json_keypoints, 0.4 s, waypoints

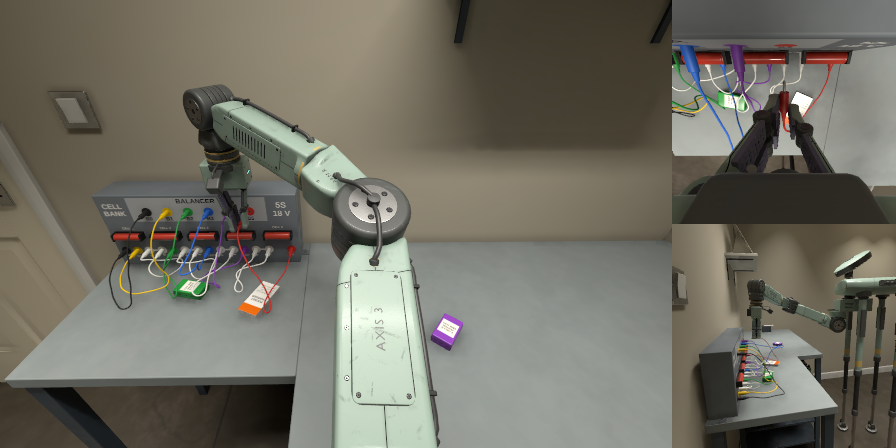R 712 386 186, 6 1 -100, 28 -96 0, 10. Base. Camera 243 24 518, 82 23 -53, 27 -96 0
{"arm": {"points": [704.9, 383.9, 305.6, 708.0, 400.1, 185.8, 716.4, 371.0, 185.9]}, "base": [0.0, 0.0, 0.000]}

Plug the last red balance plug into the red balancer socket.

{"arm": {"points": [711.5, 385.2, 302.2, 716.6, 396.7, 182.5, 722.1, 377.5, 182.5]}, "base": [-0.1, 0.2, 0.000]}
